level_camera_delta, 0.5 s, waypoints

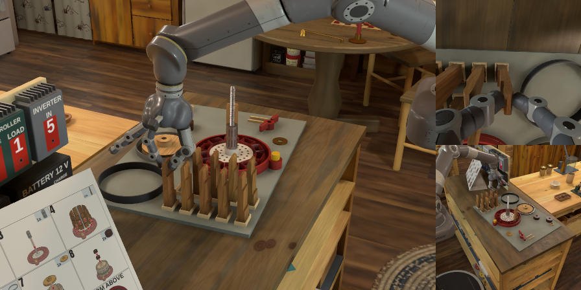R -119 664 1187, -7 100 2, -94 -8 34, 7, tips 0 -16 176, 30 125 157, 0 14 179, -30 121 160. Base. Camera 806, 0 46 89, 100 -1 0

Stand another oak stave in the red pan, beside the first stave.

R502430501500499500493t500518491i500487511m500472485r500489508 B500500500
